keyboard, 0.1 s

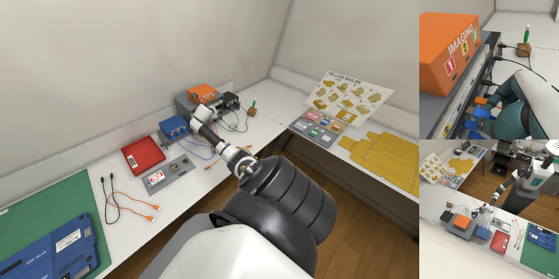R -28 562 712, -37 79 49, 79 -1 61, 2, tips 17 34 124, 16 58 125, 7 45 62, -10 44 55, -22 42 51. Base. Head -50 48. Camera 748, 0 75 67, 100 0 0

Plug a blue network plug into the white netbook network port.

> a1 f1 w2 x2 thumb -1 -3 3 index -1 3 2
